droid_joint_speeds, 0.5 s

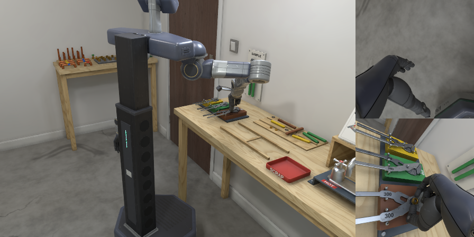R joints 57 89 -120 104 70 -23 15, 465 -165 896, 3 2 -100, 73 68 3, 10, tips 18 29 107, 18 65 108, 6 44 72, -10 41 64, -21 39 57. L joints 90 12 -5 32 2 -35 -7, 107 468 496, -9 -47 -88, -15 -87 48, 96, tips 15 12 123, 21 -106 124, 4 -106 125, -13 -107 122, -28 -104 102. Torso joints 615. Base. Camera -947 -1185 1612, 63 66 -41, 72 -69 0

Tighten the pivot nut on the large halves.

[0.09, -0.43, 0.48, -0.37, 1.07, -0.75, -2.02, 0.90, 0.000, 0.000, 0.000, 0.000, 0.000, 0.000, 0.000, 0.000, 0.003, 0.000, 0.000, 0.002, 0.000, 0.001, 0.002, 0.00, 0.00, 0.00, 0.00, 0.00, 0.00, 0.00, 0.00, 0.000, 0.000, 0.000, 0.000, 0.000, 0.000, 0.000, 0.000, 0.000, 0.000, 0.000, 0.000, 0.000, 0.000, 0.000, 0.000, 0.000, 0.000, 0.000]
